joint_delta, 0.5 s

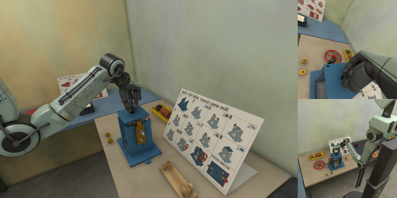R joints -3 1 119 21 -88 -31, 526 115 242, 1 1 -100, 78 63 2, 20, tips 20 34 148, 30 73 150, 8 74 149, -13 51 67. Torso joints 825. Base. Camera 261 -510 553, 47 79 -38, 83 -54 -10

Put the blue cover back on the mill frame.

R501489476502533486485t502521493i498489496m500491496r500500500 B500500500
